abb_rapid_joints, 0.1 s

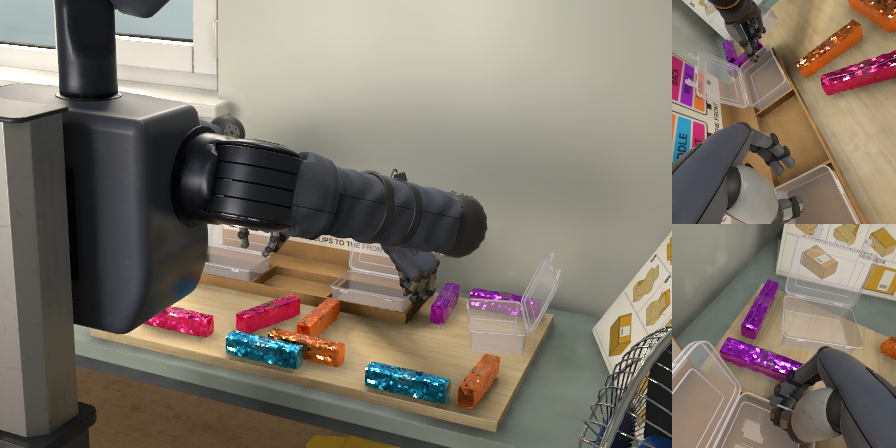R joints 69 37 -82 84 46 -95 147, 623 -261 62, 31 18 -93, -4 -98 -20, 0, tips 15 39 124, 23 51 126, 6 53 125, -10 43 56, -22 42 51. L joints 71 19 -69 63 85 -74 -46, 621 58 99, 1 18 -98, -11 98 18, 31, tips 15 -23 125, 25 -69 126, 6 -70 125, -10 -41 59, -22 -41 54. Torso joints 693. Base. Camera -897 -731 701, 88 36 -31, 39 -92 4
T_ROB_R: MoveAbsJ [69.4,36.5,-82.0,84.4,46.0,-95.1,147.3], vmax, fine, tool0;
T_ROB_R: g_MoveTo 0.0;
T_ROB_R: Set_thumb [14.6,38.6,124.1];
T_ROB_R: Set_index [23.4,51.0,125.6];
T_ROB_R: Set_middle [5.9,52.9,124.8];
T_ROB_R: Set_ring [-10.3,42.9,55.6];
T_ROB_R: Set_little [-21.9,41.7,50.6];
T_ROB_L: MoveAbsJ [70.9,18.7,-69.5,63.1,85.2,-73.5,-46.2], vmax, fine, tool0;
T_ROB_L: g_MoveTo 31.1;
T_ROB_L: Set_thumb [15.4,-23.5,124.9];
T_ROB_L: Set_index [24.8,-69.5,125.9];
T_ROB_L: Set_middle [6.5,-69.5,125.5];
T_ROB_L: Set_ring [-9.8,-41.3,59.3];
T_ROB_L: Set_little [-22.1,-40.6,53.5];
Set_torso [693.3];
Set_base [0.0,0.0,0.0];

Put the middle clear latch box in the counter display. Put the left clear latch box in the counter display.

T_ROB_R: MoveAbsJ [69.5,36.6,-82.0,84.9,45.6,-95.3,147.7], vmax, fine, tool0;
T_ROB_R: g_MoveTo 0.3;
T_ROB_R: Set_thumb [18.1,58.3,116.2];
T_ROB_R: Set_index [21.2,42.1,122.0];
T_ROB_R: Set_middle [5.3,46.4,121.5];
T_ROB_R: Set_ring [-10.6,42.4,55.9];
T_ROB_R: Set_little [-21.5,41.7,50.7];
T_ROB_L: MoveAbsJ [68.5,28.9,-67.0,74.1,90.9,-73.7,-48.5], vmax, fine, tool0;
T_ROB_L: g_MoveTo 44.4;
T_ROB_L: Set_thumb [15.6,-16.9,124.8];
T_ROB_L: Set_index [23.8,-76.6,125.8];
T_ROB_L: Set_middle [6.5,-76.3,125.5];
T_ROB_L: Set_ring [-9.8,-40.8,64.0];
T_ROB_L: Set_little [-21.0,-39.9,58.2];
Set_torso [691.9];
Set_base [0.1,0.0,0.0];
